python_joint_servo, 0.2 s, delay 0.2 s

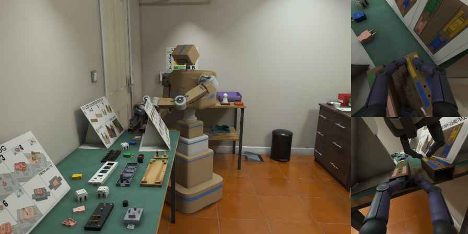R joints 8 -5 -28 80 -8 2 104, 506 30 20, 81 58 -1, 56 -78 -28, 0, tips 0 -6 145, 0 8 145. L joints 59 -14 -59 51 13 -79 149, 615 38 48, 68 20 -70, 28 -96 0, 11, tips 0 14 146, 0 -14 147. Torso joints 415. Base. Camera 1580 1735 587, -61 -75 -24, -78 63 0
right.servo_j([0.145, -0.084, -0.485, 1.405, -0.133, 0.029, 1.816])
right.gripper.move(0.000)
right.move_thumb(0.000, -0.006, 0.145)
right.move_index(0.000, 0.008, 0.145)
left.servo_j([1.024, -0.238, -1.031, 0.897, 0.222, -1.371, 2.602])
left.gripper.move(0.011)
left.move_thumb(0.000, 0.014, 0.146)
left.move_index(0.000, -0.014, 0.147)
torso.move(0.415)
base.move(0.000, 0.000, 0.000)

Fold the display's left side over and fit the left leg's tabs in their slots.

right.servo_j([0.155, -0.072, -0.507, 1.390, -0.113, 0.042, 1.752])
right.move_thumb(0.000, 0.016, 0.131)
right.move_index(0.000, -0.024, 0.123)
left.servo_j([1.023, -0.241, -1.030, 0.883, 0.218, -1.368, 2.602])
left.gripper.move(0.013)
left.move_thumb(0.000, 0.016, 0.147)
left.move_index(0.000, -0.014, 0.146)
